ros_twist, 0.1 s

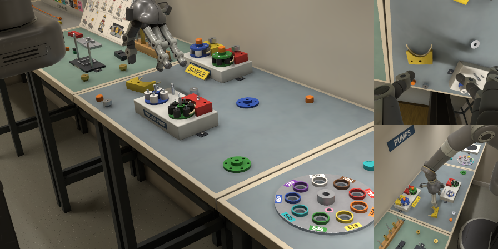R 478 211 106, -16 -4 -99, 22 -97 1, 100, tips 0 -63 176, 30 123 159, 0 60 178, -30 125 157. Base. Camera -175 -1113 602, 45 78 -44, 84 -54 -10

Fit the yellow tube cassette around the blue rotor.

twist: {linear: {x: -0.003, y: 0.139, z: -0.094}, angular: {x: 0.02, y: -0.10, z: 0.10}}
gripper: {position: 0.100}
thumb: {thumb_x: 0.000, thumb_y: 0.000, thumb_z: 0.000}
index: {index_x: 0.000, index_y: 0.000, index_z: 0.000}
middle: {middle_x: 0.000, middle_y: 0.000, middle_z: 0.000}
ring: {ring_x: 0.000, ring_y: 0.000, ring_z: 0.000}
cmd_vel: {linear: {x: 0.000, y: 0.000}, angular: {z: 0.00}}
